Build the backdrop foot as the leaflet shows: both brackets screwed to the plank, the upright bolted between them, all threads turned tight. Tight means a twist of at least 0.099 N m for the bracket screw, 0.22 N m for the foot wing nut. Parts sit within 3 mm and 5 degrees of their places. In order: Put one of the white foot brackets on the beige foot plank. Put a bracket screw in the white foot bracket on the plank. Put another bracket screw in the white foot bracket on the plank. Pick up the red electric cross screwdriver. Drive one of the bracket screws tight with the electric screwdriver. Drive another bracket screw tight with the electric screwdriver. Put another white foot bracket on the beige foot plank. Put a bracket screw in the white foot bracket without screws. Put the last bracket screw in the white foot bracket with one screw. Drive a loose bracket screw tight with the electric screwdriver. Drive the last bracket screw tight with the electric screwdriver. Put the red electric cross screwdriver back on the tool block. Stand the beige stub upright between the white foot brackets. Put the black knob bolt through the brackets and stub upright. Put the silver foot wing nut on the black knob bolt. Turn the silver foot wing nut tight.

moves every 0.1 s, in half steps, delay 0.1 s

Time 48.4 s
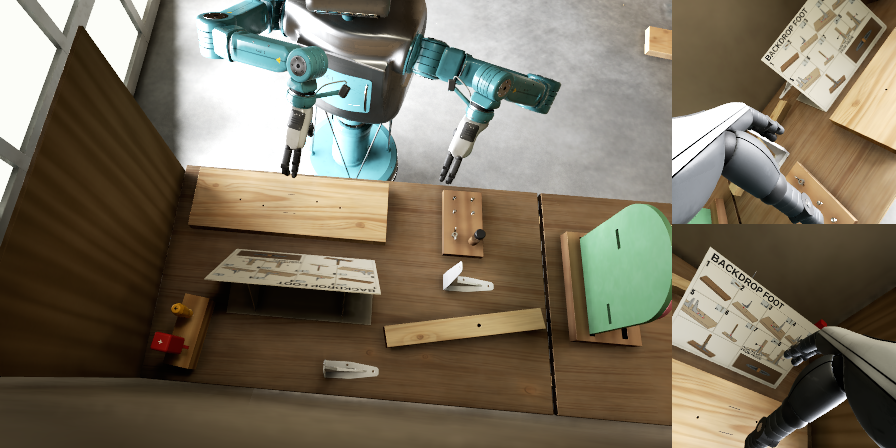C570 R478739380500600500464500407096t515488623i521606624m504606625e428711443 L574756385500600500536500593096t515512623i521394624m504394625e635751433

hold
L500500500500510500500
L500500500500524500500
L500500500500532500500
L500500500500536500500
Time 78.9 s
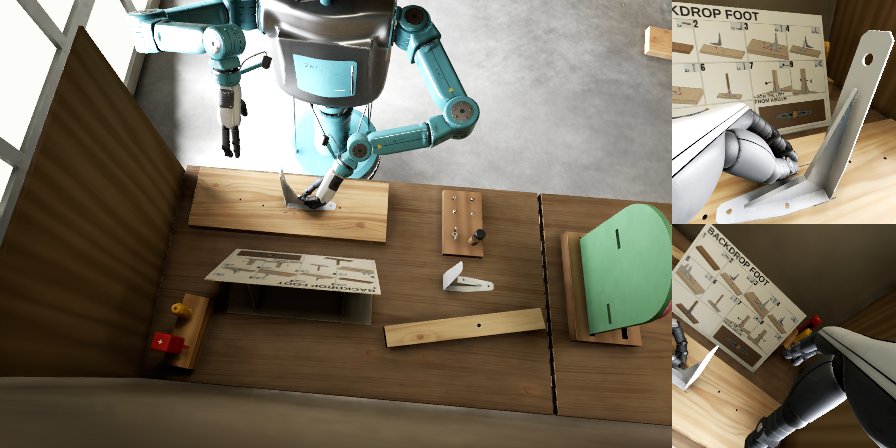C570 R440739393500600500487500401096t515488623i521606624m504606625e384718452 L477799376431572505508500600000t515457624i521448626m504450625e582756416

hold
Lt501501500i500499500m500497501
Lt501509501i500490501m500491501
Lt500516500i500489500m500487500
Lt500515500i500485500m500488499
Li500491500m500490500
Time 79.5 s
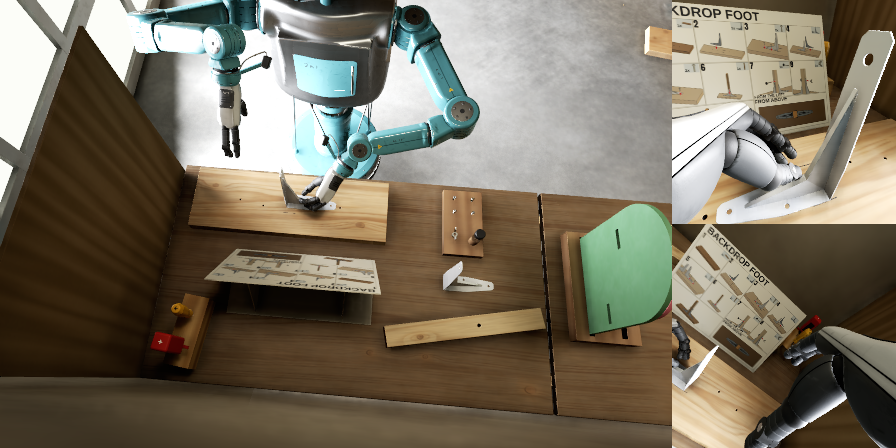C570 R440739393500600500487500401096t515488623i521606624m504606625e384718452 L477799376431572505508500600013t515467625i521439626m504440625e582756416

Li500495500
hold
hold
hold
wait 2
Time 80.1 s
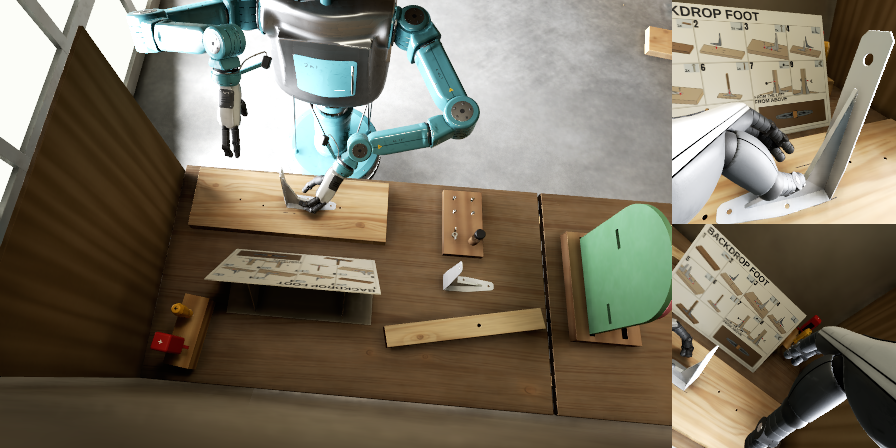C570 R440739393500600500487500401096t515488623i521606624m504606625e384718452 L477799376431572505508500600027t515474624i521432626m504433625e582756416

hold
hold
L499500501
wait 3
L486512506500502500500
L473526510500506500500
L470532510500506500500
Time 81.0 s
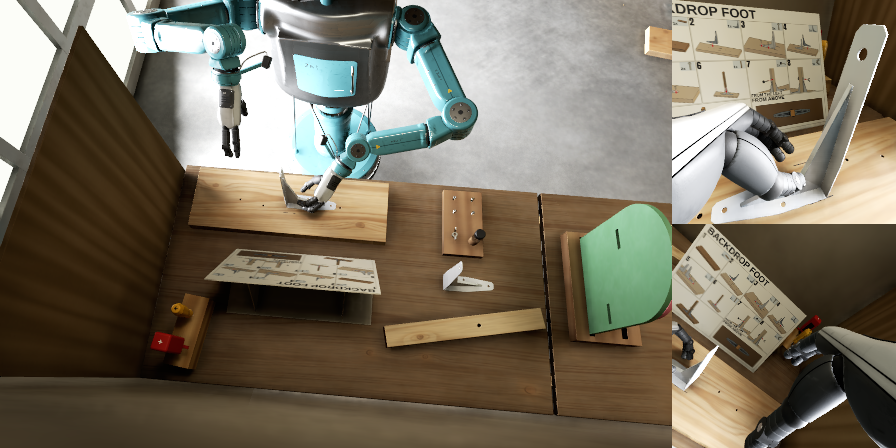C570 R440739393500600500487500401096t515488623i521606624m504606625e384718452 L475801377431572506509500600027t515474624i521432626m504433625e581756416

L476532507500504500500
L482532504
L487528501
L493516501
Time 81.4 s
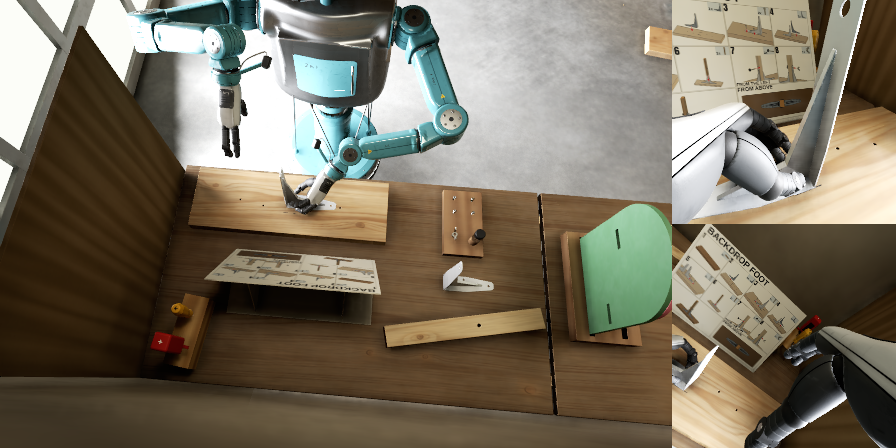C570 R440739393500600500487500401096t515488623i521606624m504606625e384718452 L470808379431572508512500599027t515474624i521432626m504433625e576763415

hold
hold
Lt500497500i500504500m500503500
Lt500495500i500506500m500505500
Lt500495500i500506500m500506500
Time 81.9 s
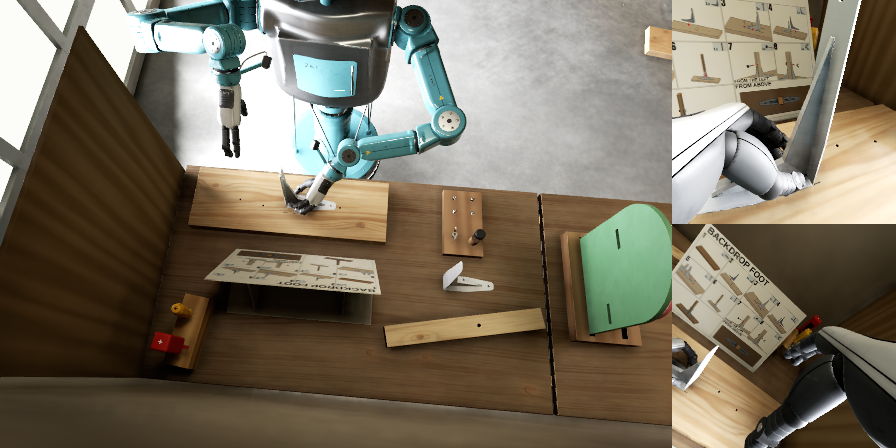C570 R440739393500600500487500401096t515488623i521606624m504606625e384718452 L470809379431572508511500599024t515473624i521434626m504434626e576763415

Lt500495500i500506500m500506500
Lt500496500i500506500m500506500
Lt500496500i500506500m500506500
Lt500496500i500507499m500506499
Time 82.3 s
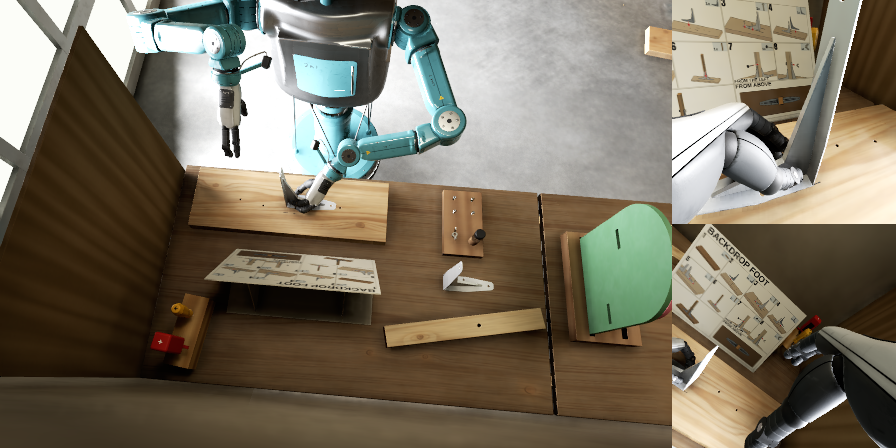C570 R440739393500600500487500401096t515488623i521606624m504606625e384718452 L470809379431572508511500599011t515467624i521441626m504441626e576763415

L500502500t500498500i500507499m500501499
Lt500493498i499505498m500502499
Lt501484495i499509496m500504498
Lt502478491i498513494m500507497
Lt502479492
Lt502479492i499514494m501508497
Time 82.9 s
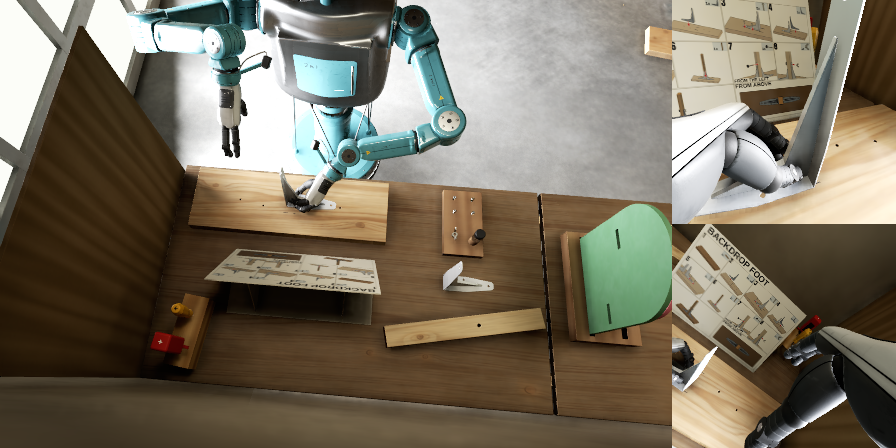C570 R440739393500600500487500401096t515488623i521606624m504606625e384718452 L470809379431572508511500599006t515465624i521445625m504444625e576764415

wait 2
L506492497
L510486496500498500500
L520488491499496501500e514486503
L528496489500496500500e520490506
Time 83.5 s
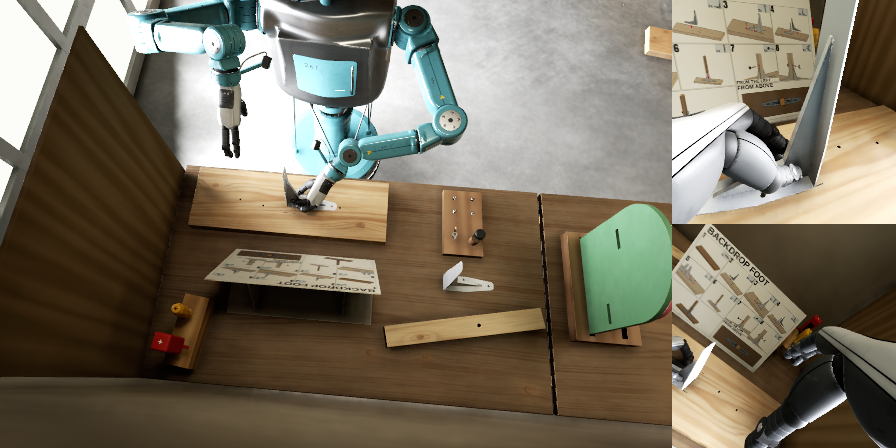C570 R440739393500600500487500401096t515488623i521606624m504606625e384718452 L471808378431572507511500599006t515465624i522445625m505444626e577763415

L528502489500496500500e520498508
L523504491500496500500e516504507
L513502496e508502503
L504502499500498500500e503500500
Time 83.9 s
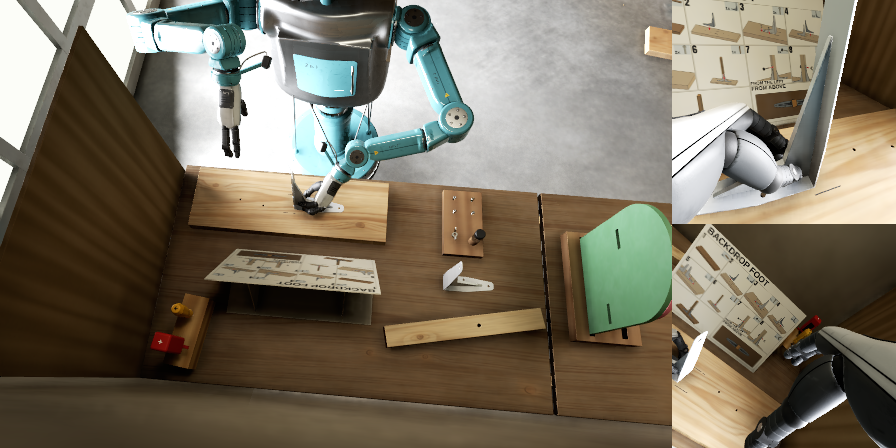C570 R440739393500600500487500401096t515488623i521606624m504606625e384718452 L476808376431572505507500600006t515465624i522445625m505444626e581762417

hold
hold
L500498500500498497500
L499496499499496496500
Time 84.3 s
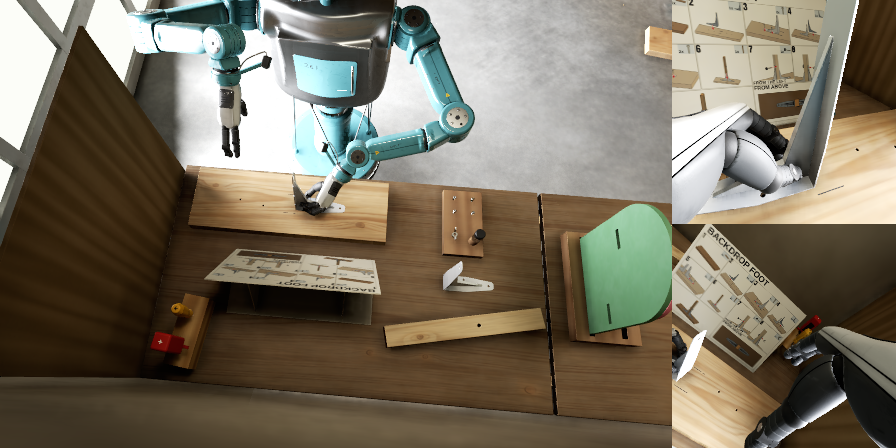C570 R440739393500600500487500401096t515488623i521606624m504606625e384718452 L477808376431572504507500600006t515465624i522445625m505444626e581762417

L499498499499496496500
L500500500
hold
L499502501
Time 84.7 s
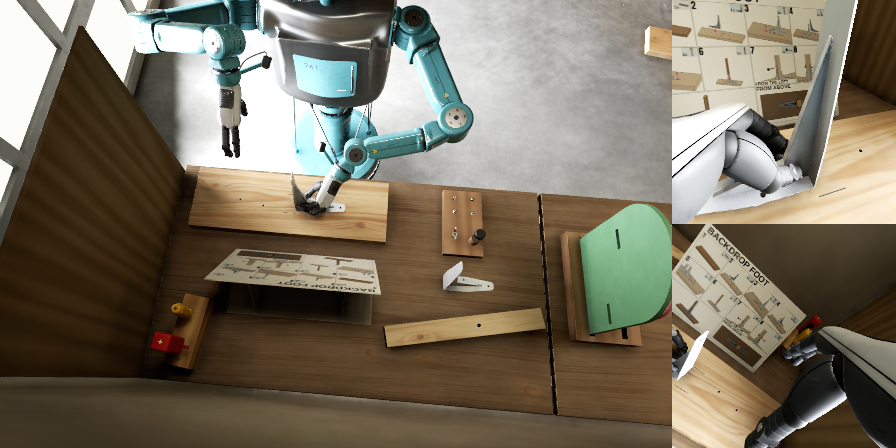C570 R440739393500600500487500401096t515488623i521606624m504606625e384718452 L477808375433574502504501600006t515465624i522445625m505444626e580761416

L500504500
L500504500
L500504500
L500504500
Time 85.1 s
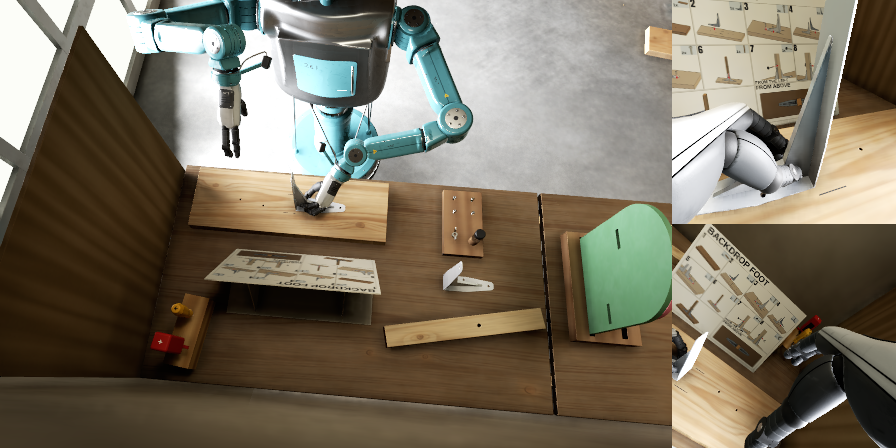C570 R440739393500600500487500401096t515488623i521606624m504606625e384718452 L477809376433574502504501600006t515465624i522445625m505444626e580762416

L500504500
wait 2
Lt501489497i499507498m500504498
Lt499500500i500501500m500501500
Lt500501500i500499500m500499500
Lt500501500i500498500m500498500
Lt500502500i500498500m500497500
